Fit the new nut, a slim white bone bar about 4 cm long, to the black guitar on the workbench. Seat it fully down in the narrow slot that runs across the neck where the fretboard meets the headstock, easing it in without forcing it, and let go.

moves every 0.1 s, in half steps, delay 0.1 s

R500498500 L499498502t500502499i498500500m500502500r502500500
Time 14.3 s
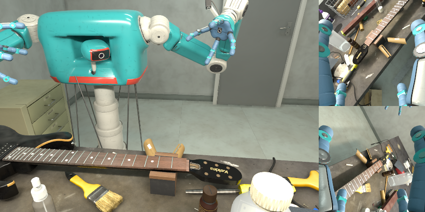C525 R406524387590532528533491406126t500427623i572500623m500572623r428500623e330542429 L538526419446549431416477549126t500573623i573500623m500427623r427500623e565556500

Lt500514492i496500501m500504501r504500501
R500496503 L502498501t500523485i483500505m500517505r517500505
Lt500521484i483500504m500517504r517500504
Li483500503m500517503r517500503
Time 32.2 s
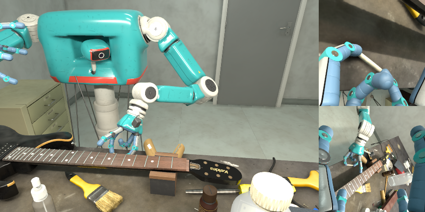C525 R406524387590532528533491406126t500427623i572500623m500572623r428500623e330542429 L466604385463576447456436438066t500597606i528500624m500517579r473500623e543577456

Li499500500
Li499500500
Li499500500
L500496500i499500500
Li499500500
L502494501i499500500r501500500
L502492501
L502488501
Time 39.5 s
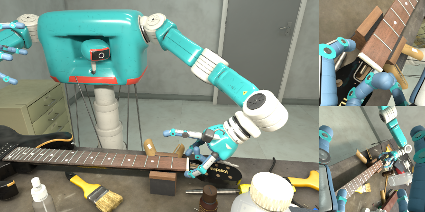C525 R406524387590532528533491406126t500427623i572500623m500572623r428500623e330542429 L517586355430571510430429510066t500597606i542500623m500517579r457500623e539542421

L512442510500496500500
L523428517500486500500
L533424523501474498500
L535430527500472497500e558496555
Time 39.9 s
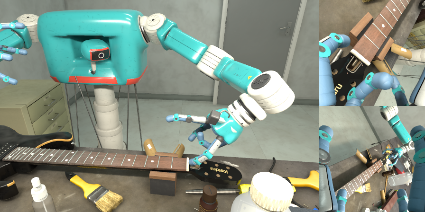C525 R406524387590532528533491406126t500427623i572500623m500572623r428500623e330542429 L520574357430571505429430505066t500597606i548500623m500517579r453500623e549539428

L533442526498474499500
L526460519500482500500
L518474513502490501500
L509486508
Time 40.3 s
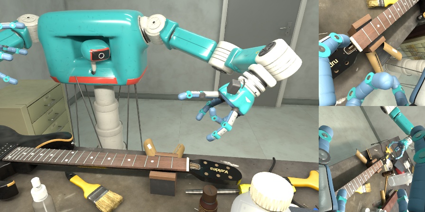C525 R406524387590532528533491406126t500427623i572500623m500572623r428500623e330542429 L527563361431572493428431493066t500597606i548500623m500517579r453500623e557538436

hold
hold
hold
hold
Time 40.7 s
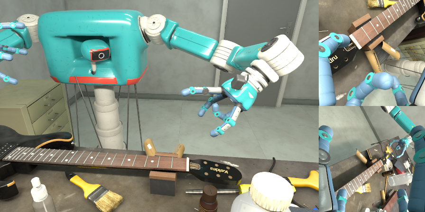C525 R406524387590532528533491406126t500427623i572500623m500572623r428500623e330542429 L528562361431572493429430492066t500597606i548500623m500517579r453500623e557538436

hold
hold
hold
hold
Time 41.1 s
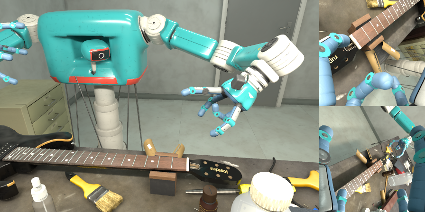C525 R406524387590532528533491406126t500427623i572500623m500572623r428500623e330542429 L527562361431572493429430492066t500597606i548500623m500517579r453500623e557538436

hold
hold
hold
hold
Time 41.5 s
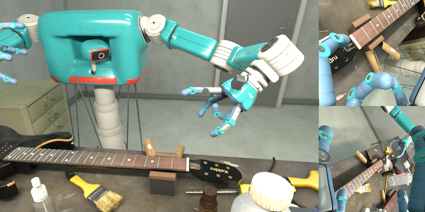C525 R406524387590532528533491406126t500427623i572500623m500572623r428500623e330542429 L527562361431572493429430492066t500597606i548500623m500517579r453500623e557538436

done
